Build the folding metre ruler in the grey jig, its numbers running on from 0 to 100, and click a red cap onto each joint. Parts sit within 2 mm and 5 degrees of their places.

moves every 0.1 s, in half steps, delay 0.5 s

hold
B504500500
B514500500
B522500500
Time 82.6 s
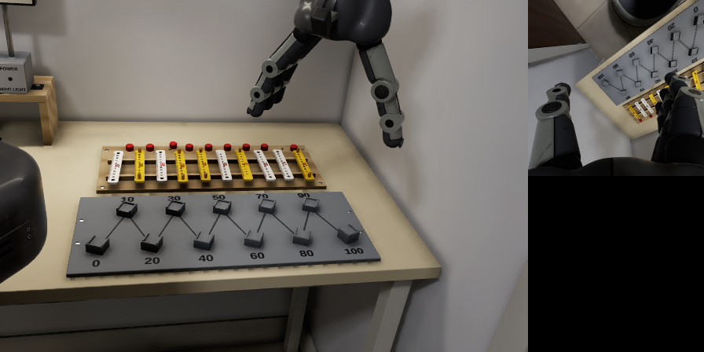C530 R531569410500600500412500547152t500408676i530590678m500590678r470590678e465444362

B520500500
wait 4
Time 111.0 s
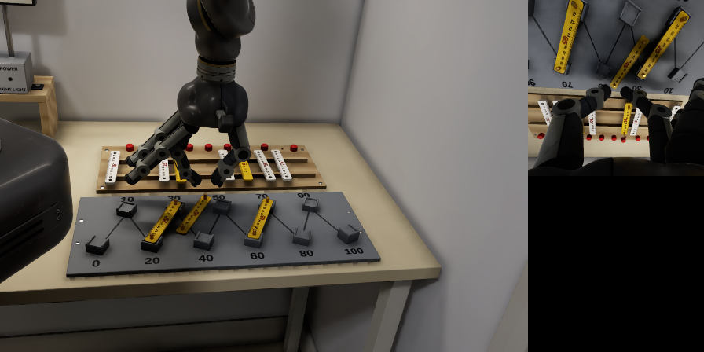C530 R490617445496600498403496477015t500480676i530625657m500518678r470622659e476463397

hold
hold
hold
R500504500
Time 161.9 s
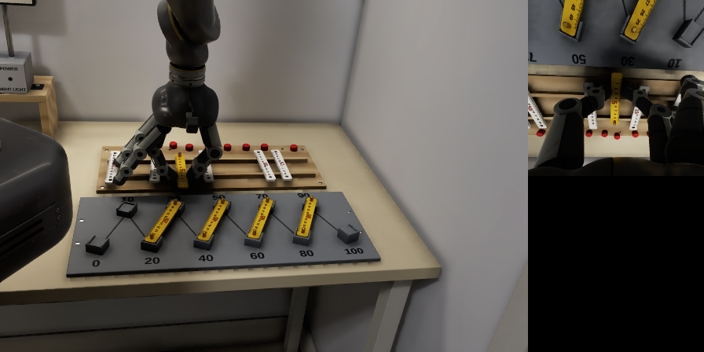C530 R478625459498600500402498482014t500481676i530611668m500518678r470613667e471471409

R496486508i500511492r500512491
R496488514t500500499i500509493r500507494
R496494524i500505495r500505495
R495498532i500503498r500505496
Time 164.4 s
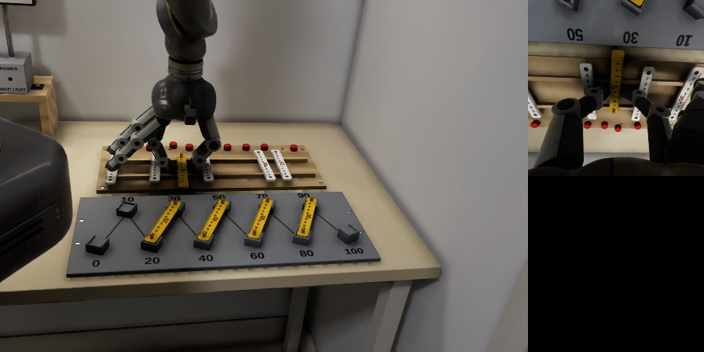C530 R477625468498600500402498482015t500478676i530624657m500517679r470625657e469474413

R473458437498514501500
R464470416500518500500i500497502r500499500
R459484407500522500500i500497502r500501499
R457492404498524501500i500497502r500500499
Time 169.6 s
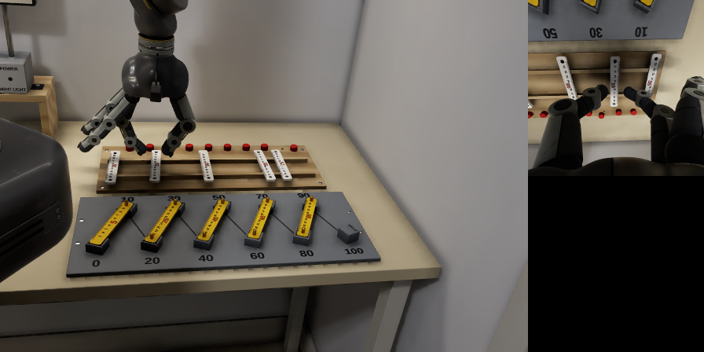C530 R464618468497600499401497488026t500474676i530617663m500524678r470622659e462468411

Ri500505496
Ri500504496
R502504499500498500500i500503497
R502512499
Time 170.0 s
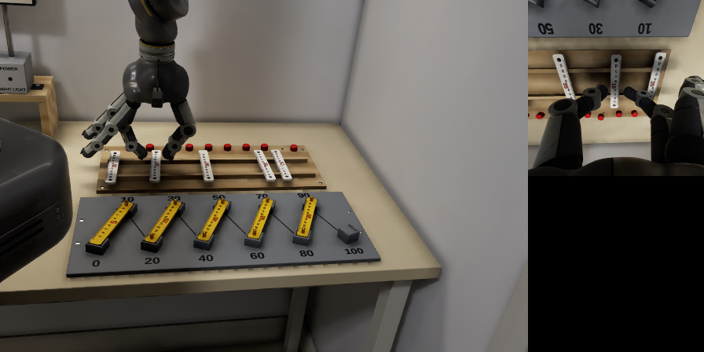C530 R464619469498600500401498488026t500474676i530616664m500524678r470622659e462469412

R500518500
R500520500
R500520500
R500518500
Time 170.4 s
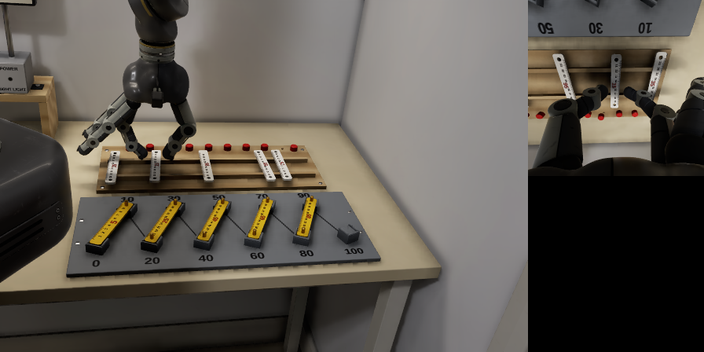C530 R464619469498600500401498487026t500474676i530623658m500524678r470622659e462469412

R500510500
R500506500
hold
hold
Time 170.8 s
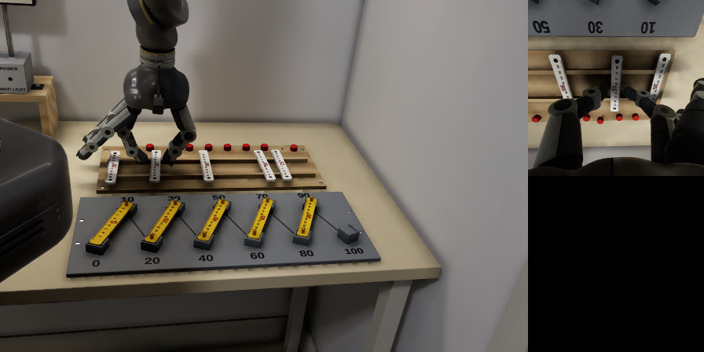C530 R464622469498600500401498487026t500474676i530624657m500524678r470622659e462471414

hold
Rt500504500m500495500r500503497
hold
Rt500505500m500495500
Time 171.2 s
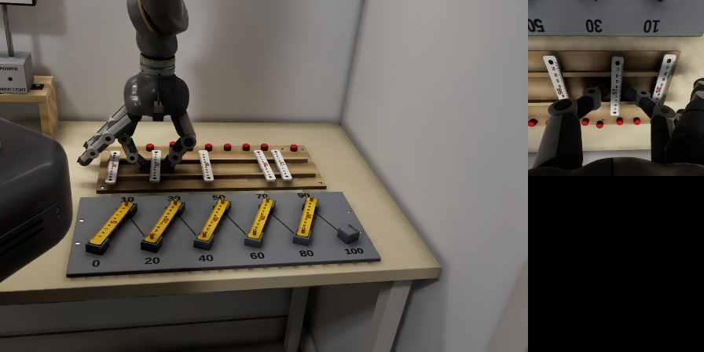C530 R465625469498600500401498487026t500474676i530624657m500524678r470622659e463473415

Rt500504500m500495500r500503497
Rt500504500m500495500
Rt500501500m500499500
Rt500502499i500497503m500496498r500502498
Ri500493506r500499500
R499492498t500504499i500493506m500494498r500498501
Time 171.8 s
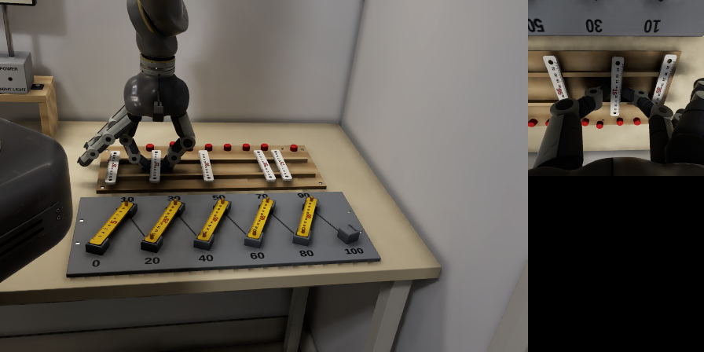C530 R465625469498600500401498487018t500478676i530624657m500519678r470622660e462473415

R499474496m500495499r500499501e491482489
R502460486500510500500i500495503r500501499
R501456469500530500500i500496503
R502464455498550501500i500495503m500495498
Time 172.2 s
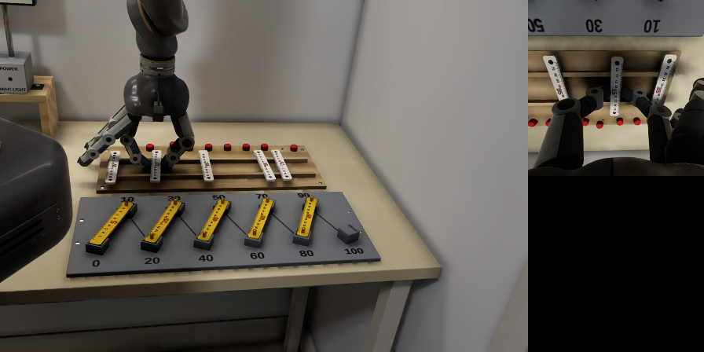C530 R465625469498600500401498487015t500479676i530622660m500517678r470619662e462473415

R501476450498564501500i500496503r500498502
R500484452500572500500r500496503
R501490453500574500500
R501492453498572501500r500499500
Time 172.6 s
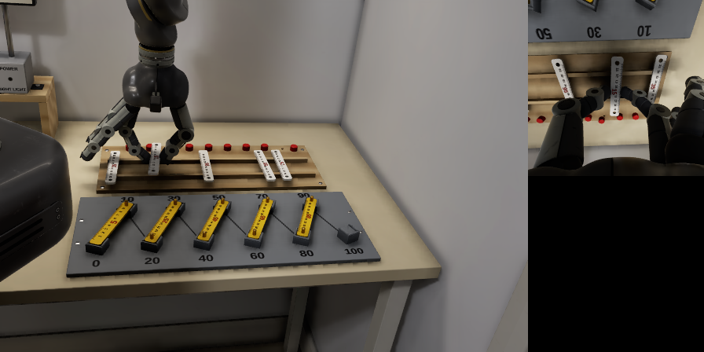C530 R465618465498600501400498497014t500480676i530615665m500517678r470616664e460466410

R503494452497572500500r500499500
R501496453497572500500r500498501
R499498454500572500500
R501500456500572500500
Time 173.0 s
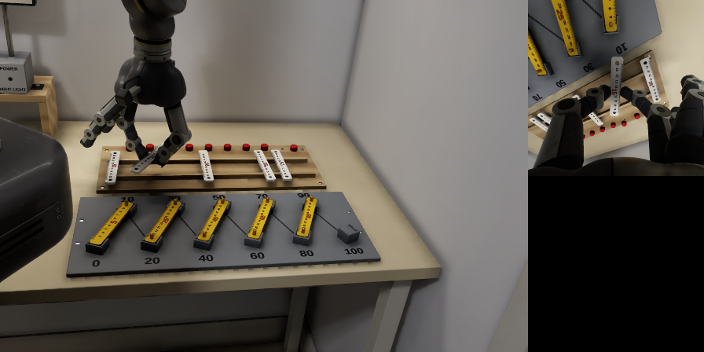C530 R465614456498600502409497542014t500480676i530611668m500517678r470614666e456461406

R502500455499574498500e469490494
R501502456499574498500e469492494
R500502459500572500500e475494494
R502504460500572500500
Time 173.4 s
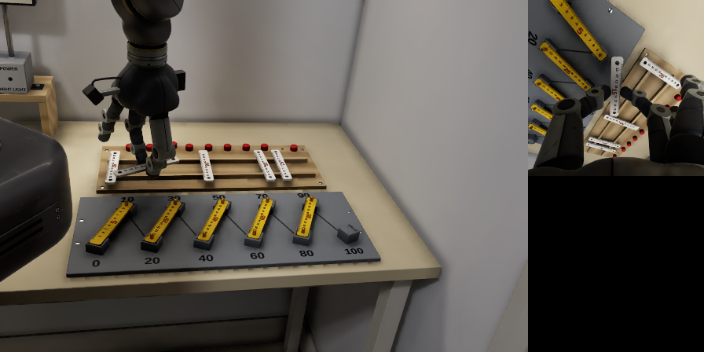C530 R465613444499600502452497588014t500480676i530611668m500517678r470611667e450455401

R502506460500572500500
R500508462500572500500
R500508464498572501500
R501510469500566500500
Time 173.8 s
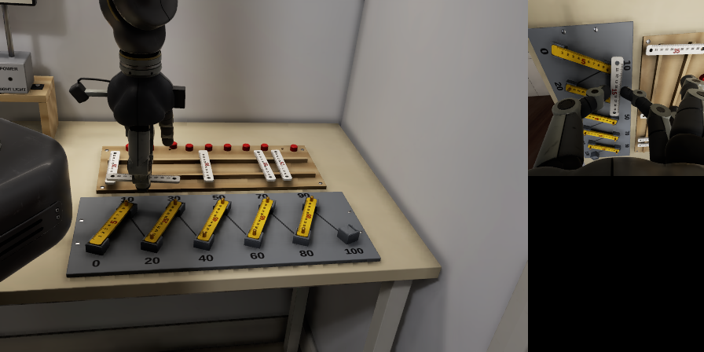C530 R465613434501600503507497600014t500480676i530611668m500517678r470611667e444453400

R498514476500556500500
R499516483500540500500
R501518489499522498500
R501516494500508500500
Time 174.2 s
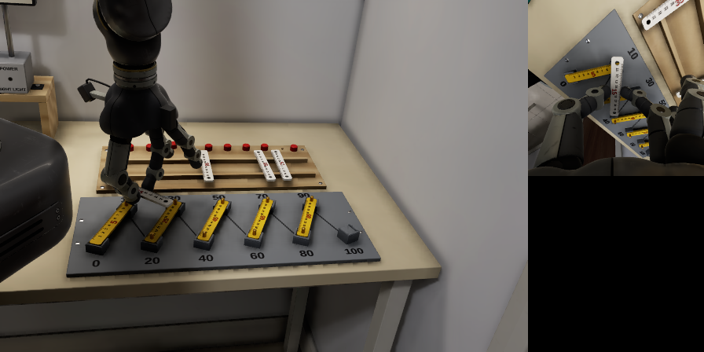C530 R465615427502600502554497584014t500480676i530611668m500517678r470611667e442453399

R499510498500502500500
R502504499
hold
hold
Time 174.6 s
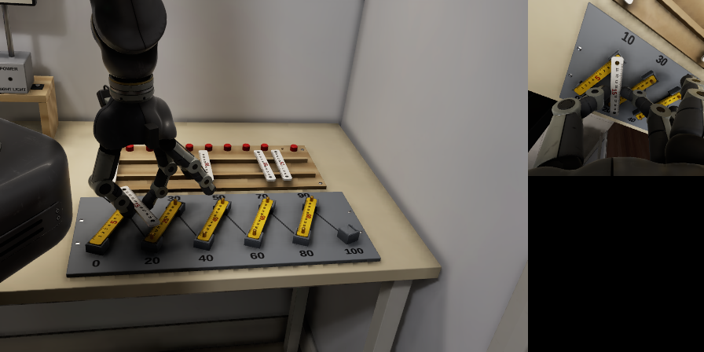C530 R465618422502600501582497558014t500480676i530611668m500517678r470611668e441454401

R500500500
hold
R500502500
R502504499501502502500
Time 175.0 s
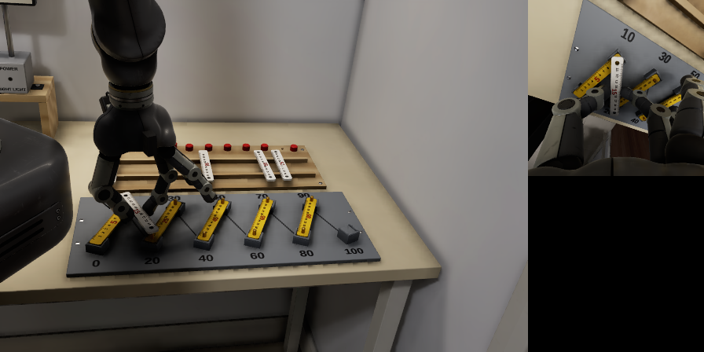C530 R466620422503600501583497556014t500480676i530611668m500517678r470611667e443456403

R502506499
R502508499
R498510501
R500510500
R502508499
R500508500
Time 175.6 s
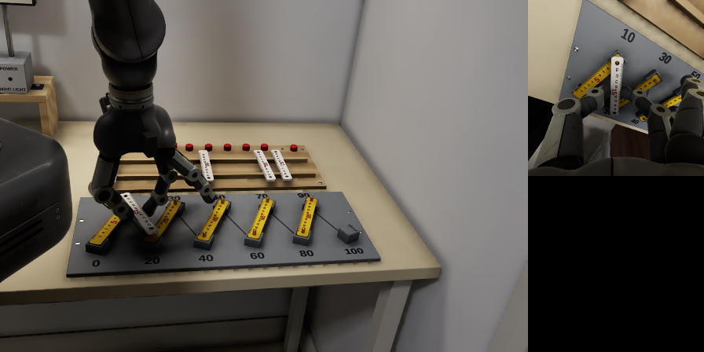C530 R465620422502600501583498556014t500480676i530611668m500517678r470611667e444456403

R500506500
R500504500
R500502500
hold
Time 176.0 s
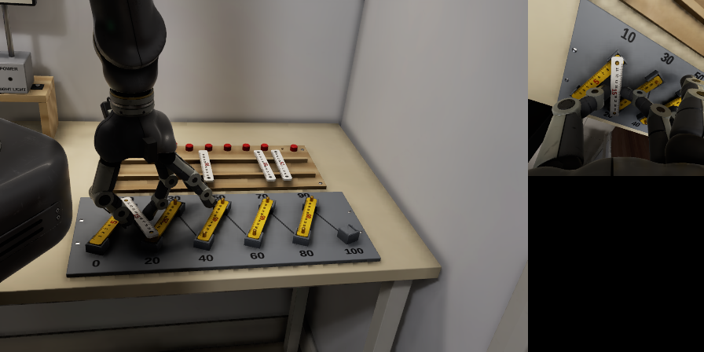C530 R466623422502600501583498555014t500480676i530611668m500517678r470611668e447458405

hold
Rt500502499m500498499
R500498500t500500501m500499500
Rt500498500m500501500
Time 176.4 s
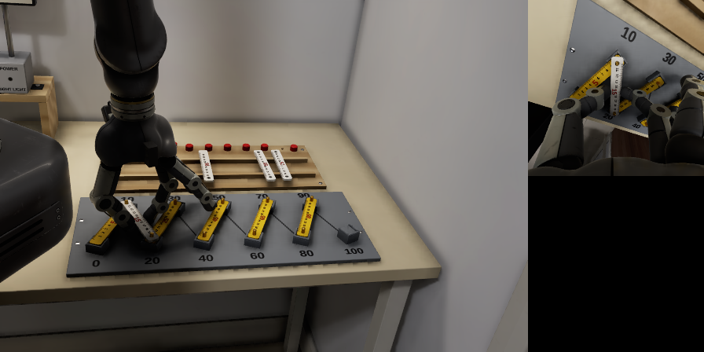C530 R466624422502600502583498555014t500480676i530611668m500517678r470611668e448458405

Rt500497500m500503500
R500498500t500496500m500504500
R500494500t500496500m500504500
R498482501i500507495m500503500r500507495
R495468507i500508494m500502500r500508494
R486460527500504500500i500508494r500508494
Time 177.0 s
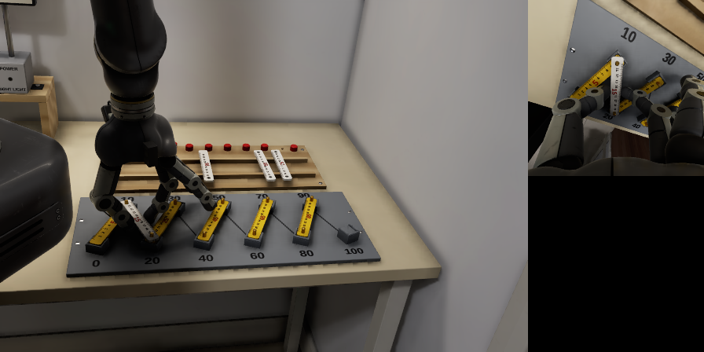C530 R466624422502600502583498555016t500479676i530611668m500518678r470611668e448458405

R476462550500510500500i500507495r500507495e424490491
R468474572499518498500i500506495r500505496e421506507
R462484584499524498500r500503497e420520518
R459494586500524500500i500503497r500502498
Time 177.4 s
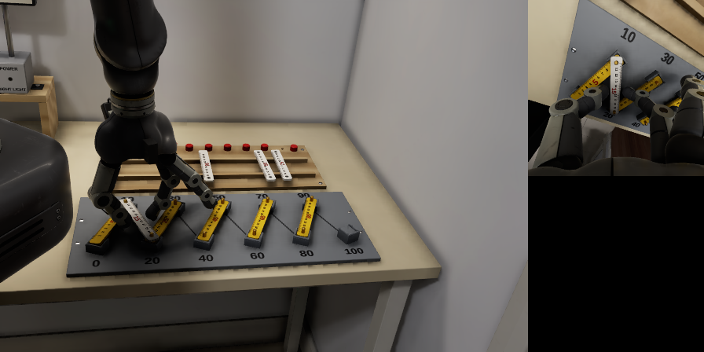C530 R466622422502600502583498555024t500475676i530612667m500522678r470612667e446457404

R457500588500524500500
R459504589500528500500i500504496
R459508586500528500500
R466512570500524500500i500504496
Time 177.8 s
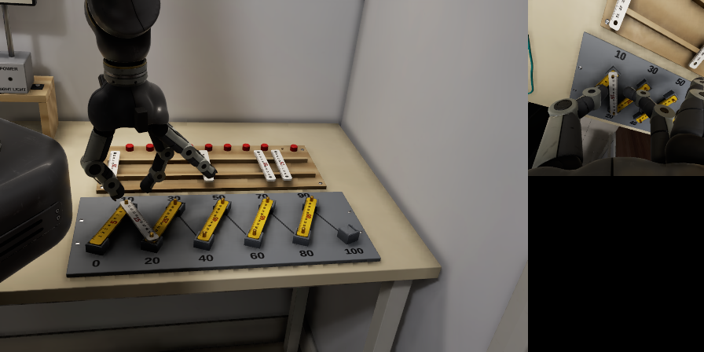C530 R460613434502600502589497546026t500474676i530622660m500523678r470622659e427456403

R476516553502520499500i500503497
R485520532503512500500
R492520516503506500500
R501514504
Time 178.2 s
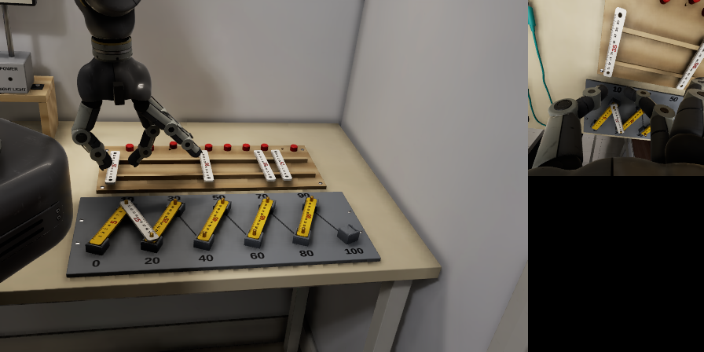C530 R450614454502600500596498527026t500474676i530622660m500523678r470624657e413465410

R500506500i500503497
hold
hold
R500500500i500503497
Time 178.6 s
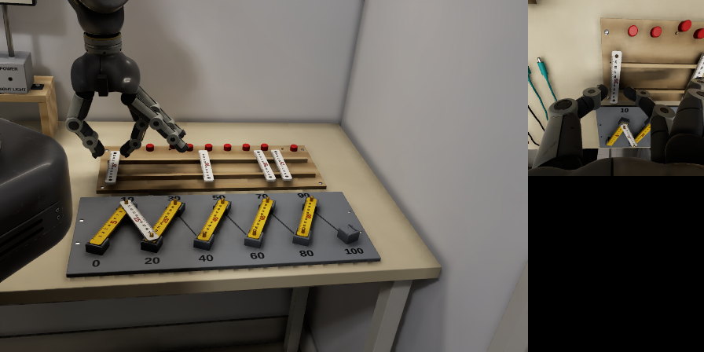C530 R446617464503600500599497515026t500474676i530621660m500523678r470624657e408471413

hold
R500502500i500503497
R500506500i500503497
R502512499i500503497
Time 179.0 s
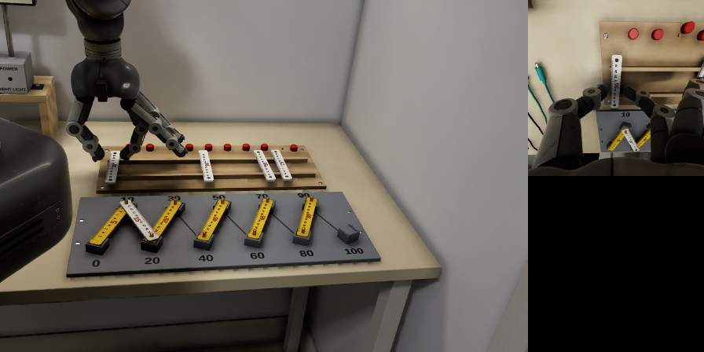C530 R445619464503600501599497514026t500474676i530619662m500523678r470624657e408472414

R502518499i500503497
R500520500
R501518502i500505496
R501516502
R500512500i500506495
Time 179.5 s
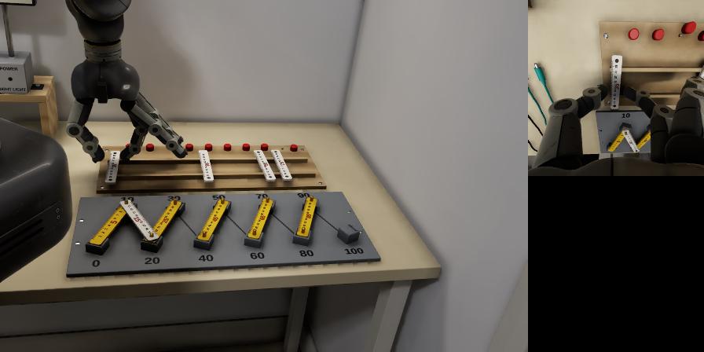C530 R445620464503600501599497514026t500474676i530617664m500523678r470624657e409473415

R499506498i500505496
Ri500504496
R502500499i500503497
hold
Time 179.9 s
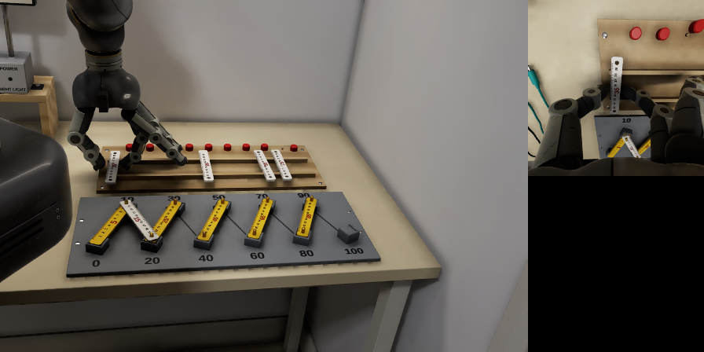C530 R446624464503600500599497514026t500474676i530617663m500523678r470624657e409475417

hold
R500502500
hold
hold
